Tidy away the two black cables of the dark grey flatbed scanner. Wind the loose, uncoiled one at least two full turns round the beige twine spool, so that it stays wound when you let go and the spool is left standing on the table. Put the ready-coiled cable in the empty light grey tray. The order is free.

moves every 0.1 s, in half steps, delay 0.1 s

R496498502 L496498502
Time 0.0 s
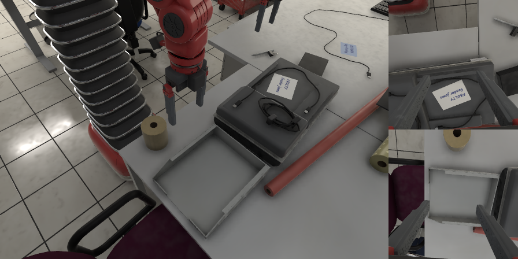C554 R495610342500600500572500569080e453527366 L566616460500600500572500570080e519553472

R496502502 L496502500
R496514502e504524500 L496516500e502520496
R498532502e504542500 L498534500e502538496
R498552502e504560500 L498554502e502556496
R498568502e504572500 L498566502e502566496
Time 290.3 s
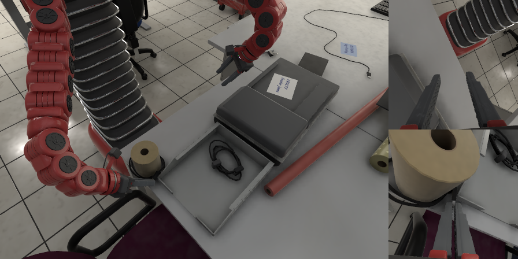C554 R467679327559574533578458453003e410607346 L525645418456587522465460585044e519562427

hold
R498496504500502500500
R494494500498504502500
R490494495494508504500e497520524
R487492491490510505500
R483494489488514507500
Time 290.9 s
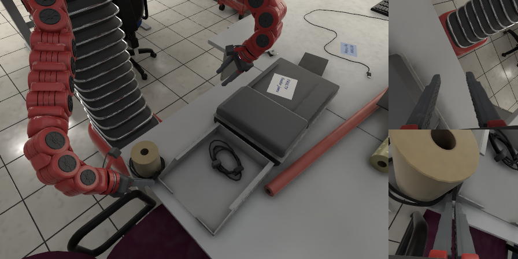C554 R466679326559575530577459452003e409609349 L525645418456587522465460585044e519562427

R481494491486516507500
R482496493485516509500
R484498495483516509500
R486504501485516509500
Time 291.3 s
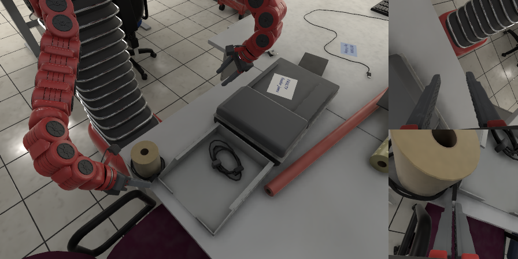C554 R463679324558579520575458449003e404614357 L525645418456587522465460585044e519562427

R492506504488514507500
R494508506490512505500
R498508506492508505500
hold
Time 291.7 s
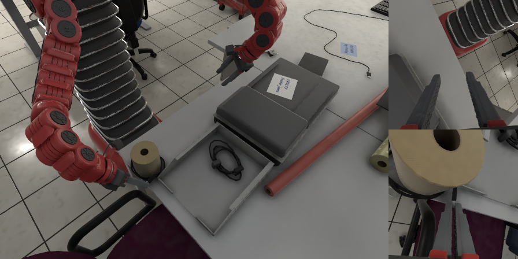C554 R462679324556582511573458446004e400618361 L525645419456587522465460585044e519563427

R498506504
hold
hold
hold
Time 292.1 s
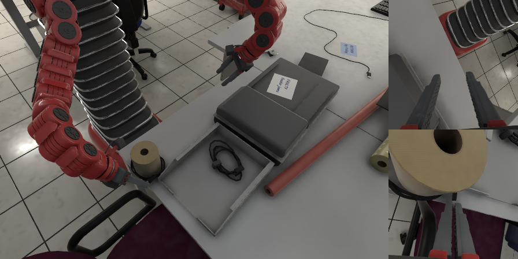C554 R462680325555583509572458446004e400619362 L525645418456587522465460585044e519563427

hold
R496500502
R496498502
R498494502498500502500
R498490500
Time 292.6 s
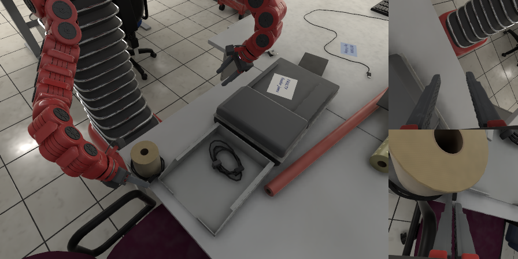C554 R462680325555583508573458446003e399619362 L525645418456587522465460585044e519563427

R500490496500498502500
R500492494502496504500
R500498492504494506500
R502502492504494508500
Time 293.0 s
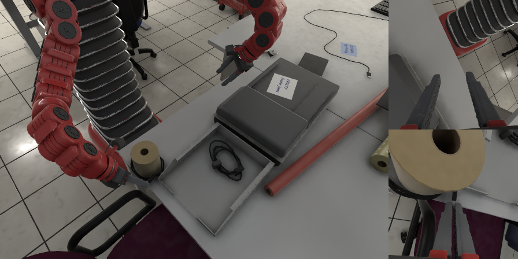C554 R462679324554584509574459446003e402617361 L525645418456587522465461585044e519562427

R500504496502496508500
R500506498500498508500
R498506500498500506500
R500504502
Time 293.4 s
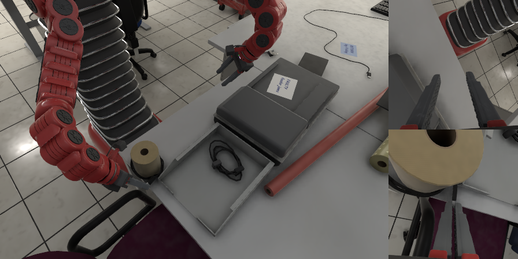C554 R463680323550586512576462448003e406614360 L525645418456587522465461585044e519562427

R498502502
hold
hold
R498496502498502502500
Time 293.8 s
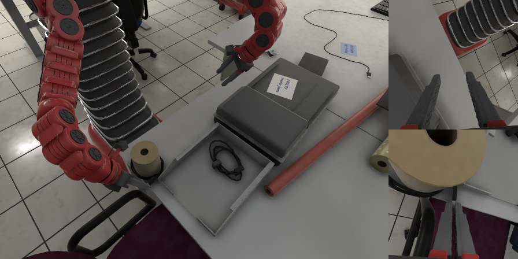C554 R463681323550586511577463448003e406615360 L525645418456587522465460585044e519562427

R496494502498506502500e504494508
R494488502496510504500e495496514
R494486504494512506500
R490486503492512507500
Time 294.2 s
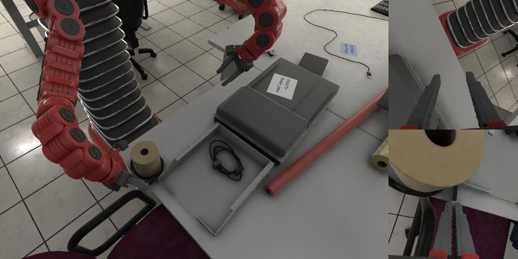C554 R462680323549587508575463446003e405614362 L525645418456587522465460585044e519562427

R490488503489510509500
R492492502488508507500
R490498501490508507500
R494504502492506505500
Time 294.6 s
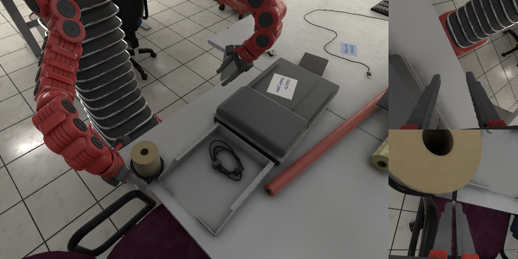C554 R461678323545589501574463443003e401615365 L525645418456587522465460585044e519563427

R496506502494504506500
R496508502
R496508502496502504500
R498506502
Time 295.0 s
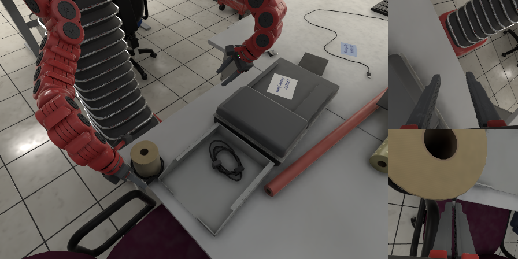C554 R460679323543590497574463443003e401616366 L525645418456587522465460585044e519563427

hold
hold
hold
hold
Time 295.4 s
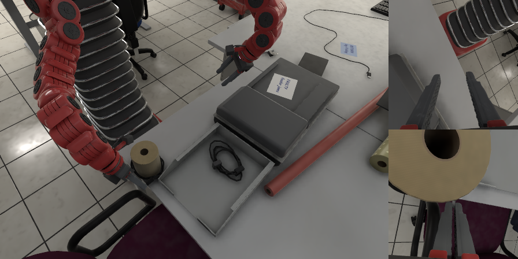C554 R460680323543590496573463443003e401616366 L525645418456587522465461585044e519563427

hold
R500500502502498500500
R500502504504496498500
R502504504504494496500
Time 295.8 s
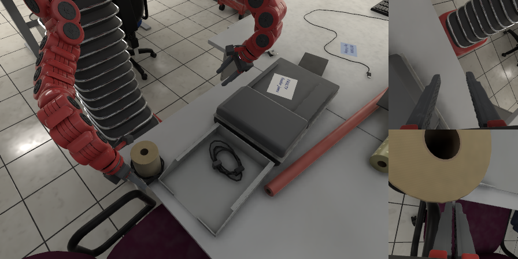C554 R460680323543590497573463443003e401616366 L525645418456587522465461585044e519563427

R502504504506494496500
R504504504
R506502506504496496500
R510500507504496496500
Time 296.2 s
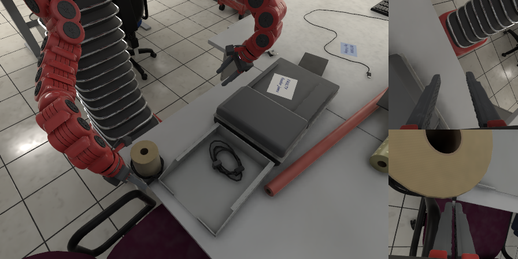C554 R461681324545589501574463444003e402617365 L525645418456587522465461585044e519562427

R510498507
R510498507504496498500
R506500506502496498500
R504500506
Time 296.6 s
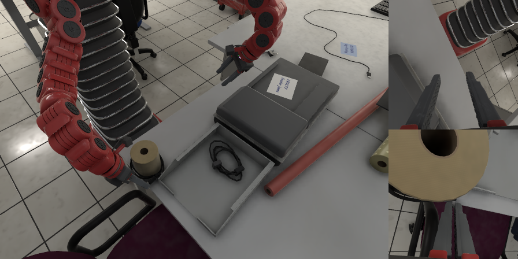C554 R462681325547588504574463444003e404616364 L525645418456587522465461585044e519562427

R502500506
hold
hold
hold
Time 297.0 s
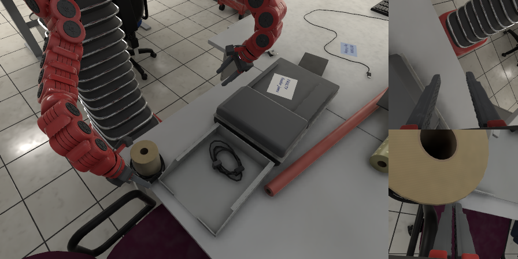C554 R463681325547588505575463445003e404617364 L525645418456587522465461585044e519562427

hold
hold
R500498502
R502498504500498500500
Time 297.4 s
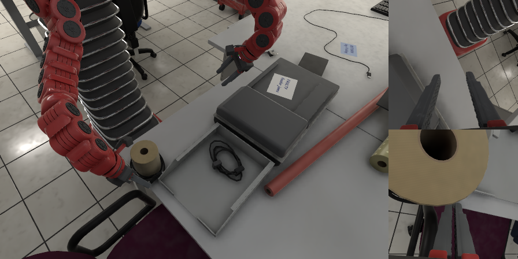C554 R463681325547588505575463445003e404617364 L525645418456587522465460585044e519562427

R506498506500496500500
R507498508500494500500
R509498509500494500500
R511498511500494500500
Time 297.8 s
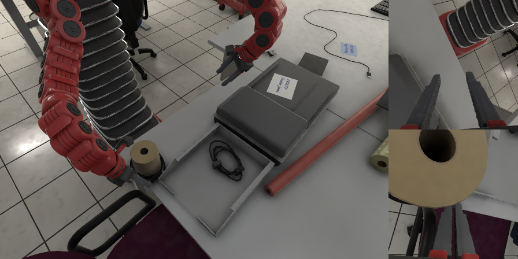C554 R464681326547588506576463446003e405617364 L525645418456587522465460585044e519562427

R511498511500494500500
R511498511500492500500
R509498511
R507498508
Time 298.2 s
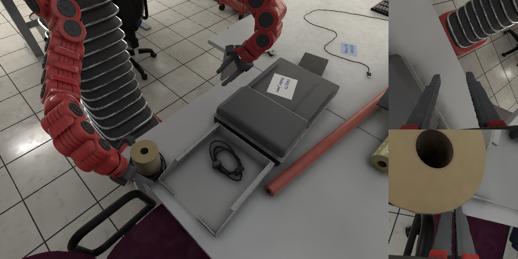C554 R466682327547588507577463449003e406617364 L525645418456587522465461585044e519562427

hold
R502496504
hold
hold
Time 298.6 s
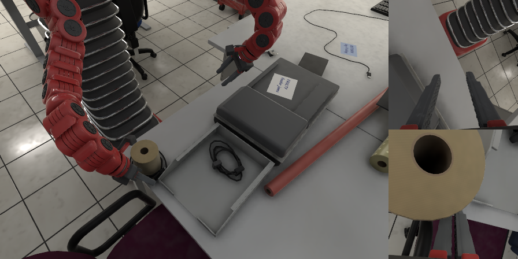C554 R467681328547588508578463450003e407616364 L525645418456587522465460585044e519562427

hold
hold
hold
R498500500
hold
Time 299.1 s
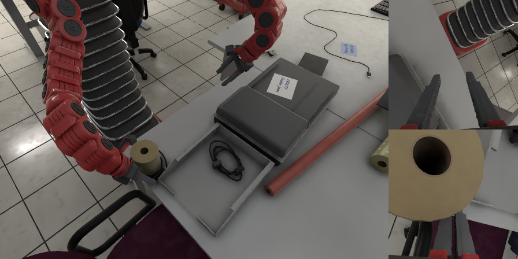C554 R467681328547588508578463450003e407616364 L525645418456587522465460585044e519562427

hold
hold
hold
hold
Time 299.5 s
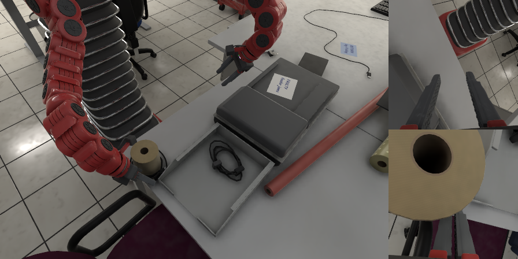C554 R467682328547588508578463450003e407617364 L525645418456587522465460585044e519562427

R500494500
R500492498500498498500
R500488498500498494500
R498484496500498492500
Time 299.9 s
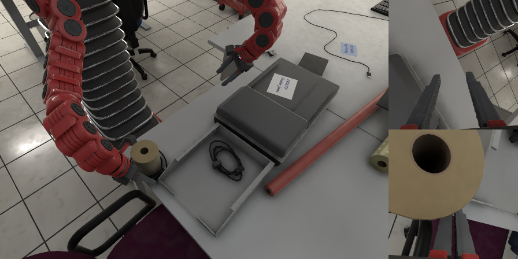C554 R467681327548588508578463450003e407616364 L525645418456587522465461585044e519562427

R496482494501498488500
R495482490501496486500
R495486488501494484500
R491490485499494484500
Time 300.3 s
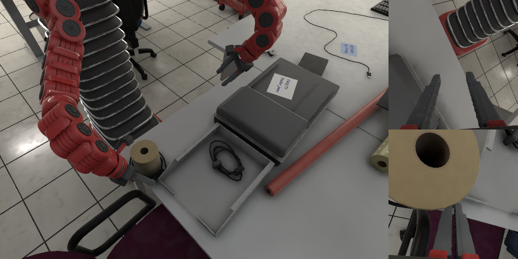C554 R466679326552585510576458451003e404616362 L525645418456587522465461585044e519562427

R493494486499494484500
R491498485497494482500
R493500486497494482500
R493502486495496484500
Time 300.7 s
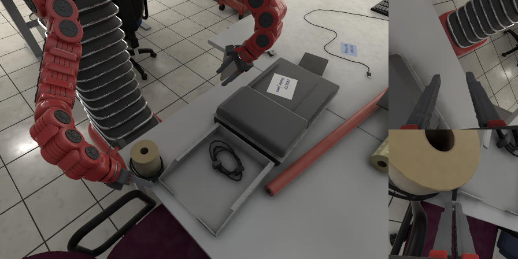C554 R465678324559580511574451454003e402618360 L525645418456587522465461585044e519562427

R495502488495498486500
R496500492495498490500
hold
hold
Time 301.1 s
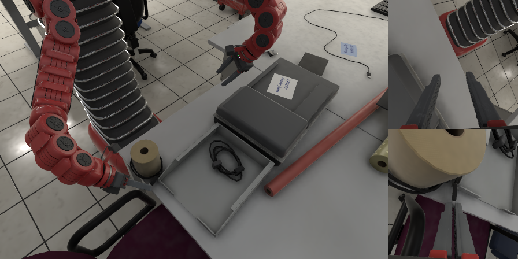C554 R465679322565575510571445456003e399619360 L525645418456587522465461585044e519562427

hold
hold
L492496494498498498490
L487496479496496498500
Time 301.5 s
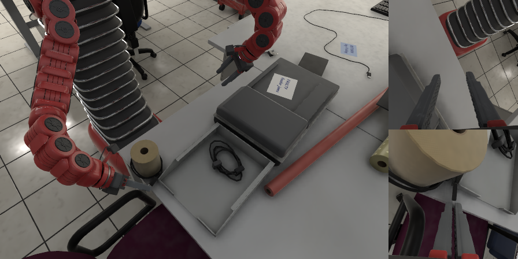C554 R465679321565575510571444457003e399619360 L525645418456587522465461585044e519562427

L477494456494492494500
L466494436493488492500
L457494417491484489500
L450492405487482489500
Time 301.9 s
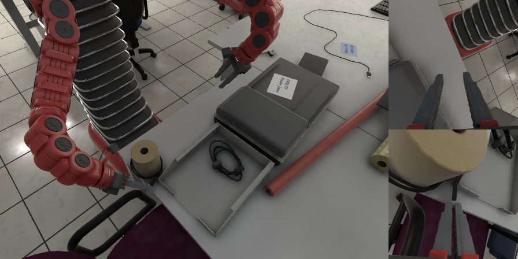C554 R465679321565575510571444457003e399619360 L521645410458589517460464584034e515558424

L448494397485480487500e452478465
L444500396483480489500e440496464
L444508394479480487500e430504468
L444514396477482487500e422514471
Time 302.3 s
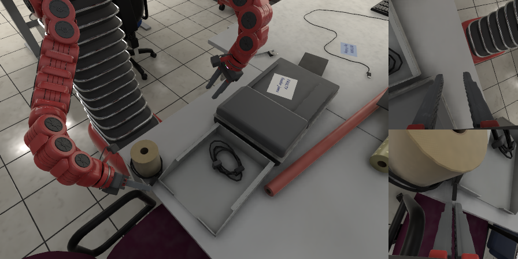C554 R465679321565575510571444457003e399619360 L513645394462592506449474582034e507556419

L444524394471482486500e417524479
L444530394467484486500e415534483
L442538394463484486500e407548488
L442544394459484483500e402560492
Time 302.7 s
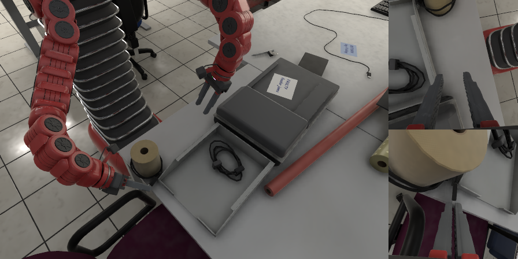C554 R465679321565575510571444457003e399619360 L505649377469594488441491580034e495560416

L444550396457484483500e420548499
L448554395455484481500e444536501
L452554399455484483500e466528502
L452552407457486483500e470530500
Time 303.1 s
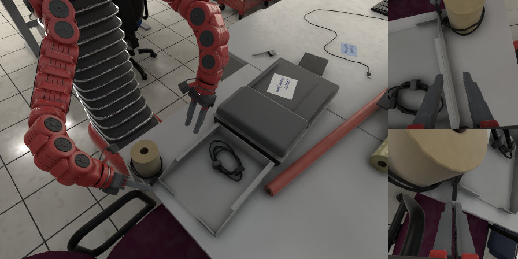C554 R465679321565575510571444457003e399619360 L496658361478591465435513575034e484566416

R500498502 L460538427465488486500e476528499
L471524450475490488500
L482512473484494493500
hold
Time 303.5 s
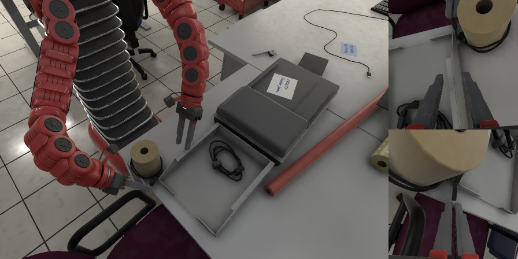C554 R464679321565575510571444456003e399619360 L491663351486586451432528568034e481570415

L498500498
hold
hold
hold
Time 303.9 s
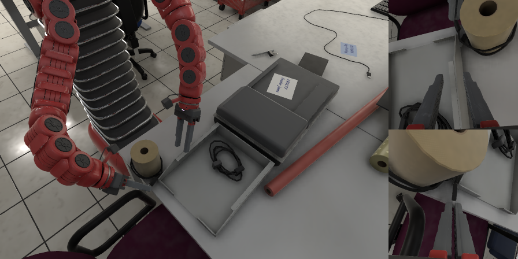C554 R465679321565575510571444457003e399619360 L490664350487585449432529567034e481570416

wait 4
L498500502
L498502500
L498508496
L496514492
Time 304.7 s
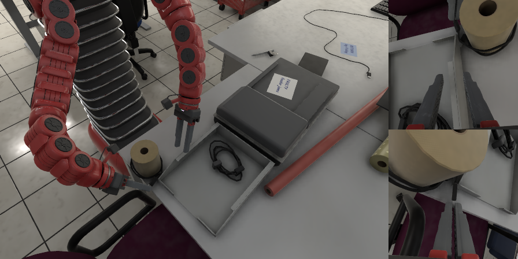C554 R465679321565575510571444457003e399619360 L490664350486585449432529567034e481570415

L495520488
L495522486498498500500
L495524486
L495524486
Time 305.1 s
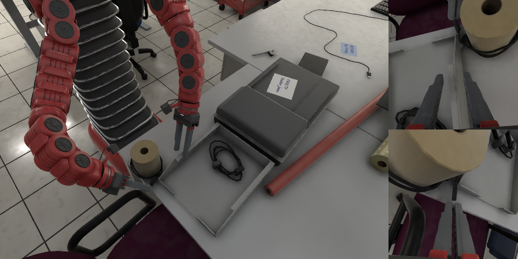C554 R465679321565575510571444457003e399619360 L489668347486585449431529567034e479574412

L497518490
L496510492
L500506496
L500502500
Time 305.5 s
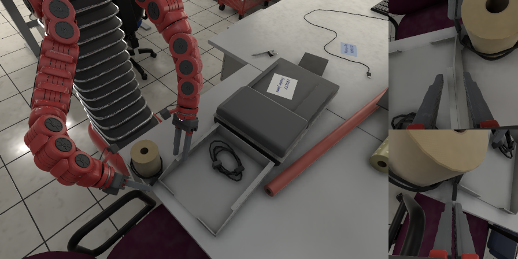C554 R465679321565575510571444456003e399619360 L489671346487585449431529566034e478577411

hold
hold
L500496502
L500496502500500500482
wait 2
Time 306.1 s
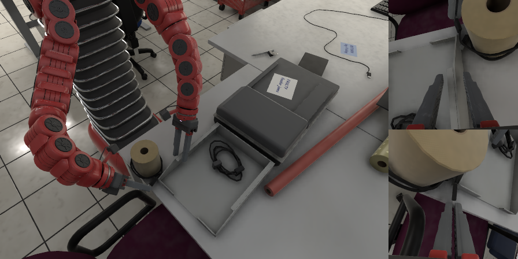C554 R465679321565575510571444456003e399619360 L489671345487585449431530566034e478577410

hold
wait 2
L500498502500500500494
hold
hold
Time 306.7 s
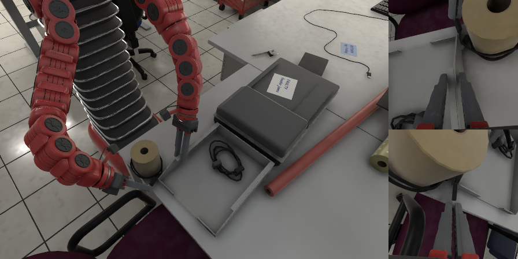C554 R465679321565575510571444457003e399619360 L489671345487585449431529566019e478577410

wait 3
R498496504502502504500
R496496506502504508500
R494494508505508516500
R489494509507512522500
R489494511510516527500
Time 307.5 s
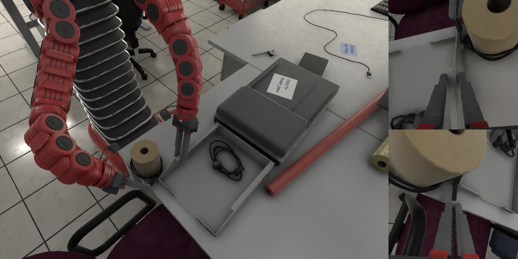C554 R464679322562578510572448454003e400618360 L489671345487585449431529566019e478578410

R487496511510518531500
R489500511510518529500
R491502511510516527500
R491506509509514525500
